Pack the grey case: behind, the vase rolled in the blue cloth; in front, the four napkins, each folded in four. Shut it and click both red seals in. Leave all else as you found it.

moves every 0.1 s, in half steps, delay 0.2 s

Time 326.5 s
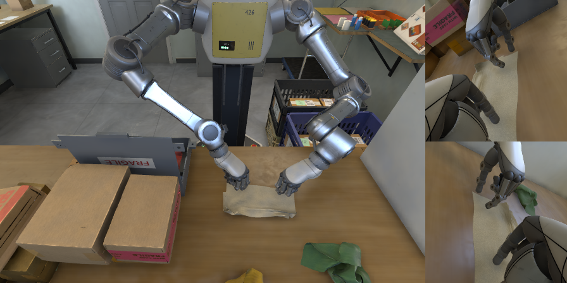C544 R520662365500600500579499439023t514524634i517578635m507547580r489543571e431567413 L565662359499600500594501534022t514476634i517422635m507453580r489457571e636612439

R500506502 L500504502
R500508502 L498506502
R500510502 L498508502
R498508502 L500508502
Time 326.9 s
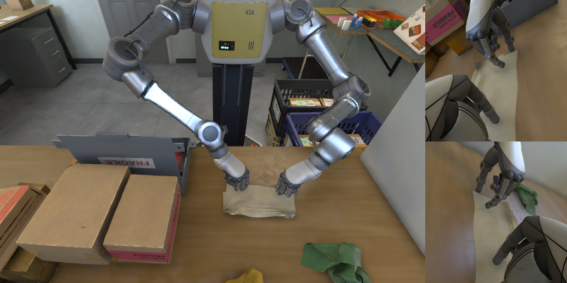C544 R520664365500600500579499439023t514524634i517578635m507547580r489543571e431568413 L565664359499600500594501534022t514476634i517422635m507453580r489457571e636613439

R498506502 L500506502
R498504502i499500500 L500504502
Li499500500
Rt500499500 L500504502500502500500
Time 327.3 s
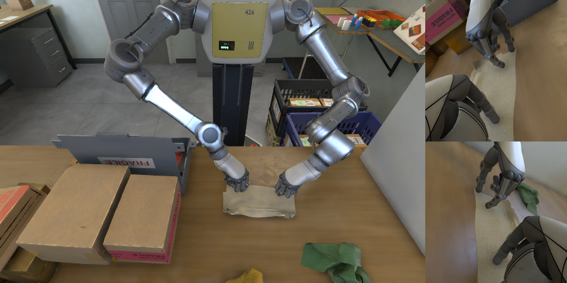C544 R520665365500600499579499439023t514524634i517578635m507547580r489543571e431569414 L565665359499600500594501534022t514476634i517422635m507453580r489457571e635613439

Li499499500
hold
Rt500500501i500499500 Lt500499500i500501500
R500504500t500502500i500497500 L498504500t500496500i500504500
R502504500t500507499i501493499m500500498r500500498 L494504500t500492499i501508499m500500498r500500498
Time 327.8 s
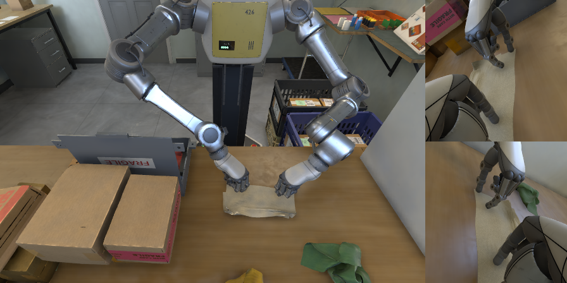C544 R520665365500600499580499439023t514524634i516578635m507547580r489543571e431569413 L565665359499600500594501533022t514476634i516422635m507453580r489457571e635613439

R504506498t501512498i502489498m500500496r500500497 L494504500t501488498i502512498m500500496r500500497
R504506498t501512498i501490498r500500497 L494504500t501488498i501510498r500500497
R504504498t500508498i500492498m500500497r500500497 L492504500t501491498i501507498m500500497r500500497
R504504498t500506499i500494499m500500497r500500497 L492502500t500493499i500505499m500500497r500500497
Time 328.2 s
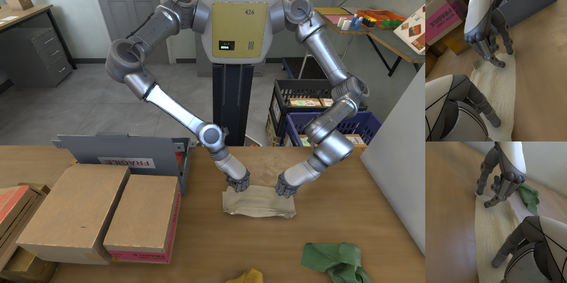C544 R521665364500600500579500439009t516533633i518568634m507547576r489543569e433569413 L564665358499600500594501533008t516467633i518433634m507453576r489457568e635613438

R504502498t499504500m500500497r500500497 L492502500t500495499m500500497r500500497
R504502500t499503500i500497500m500500497r500501497 L492502500t500496500i500503500m500500497r500500497
R504502500t499504500i500496500m500500497r500501497 L492502500t499496500i500503500m500500497r500499497
R504502500t499504499m500500497r500501497 L494502500t499496499i500503499m500500497r500499497
